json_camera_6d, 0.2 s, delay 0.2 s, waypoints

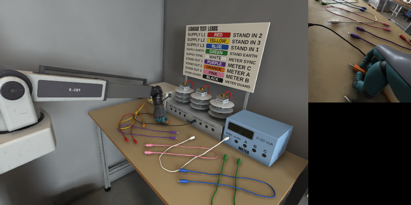R 80 140 1138, 38 86 35, -19 44 -88, 0, tips 18 36 103, 19 59 102, 7 33 78, -8 29 71, -16 30 61. Base. Camera 557, 1 -92 -38
{"arm": {"position": [0.080, 0.140, 1.138], "rotation": [0.906, -0.265, -0.328, -0.188, 0.443, -0.877], "gripper": 0.000, "thumb": [0.018, 0.036, 0.103], "index": [0.019, 0.059, 0.102], "middle": [0.007, 0.033, 0.078], "ring": [-0.008, 0.029, 0.071], "little": [-0.016, 0.030, 0.061]}, "base": [0.000, 0.000, 0.000]}

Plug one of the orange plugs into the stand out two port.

{"arm": {"position": [0.093, 0.104, 1.111], "rotation": [0.907, -0.265, -0.328, -0.188, 0.442, -0.877], "gripper": 0.000, "thumb": [0.019, 0.051, 0.095], "index": [0.022, 0.045, 0.095], "middle": [0.007, 0.031, 0.072], "ring": [-0.008, 0.028, 0.065], "little": [-0.017, 0.031, 0.058]}, "base": [0.000, 0.000, 0.000]}
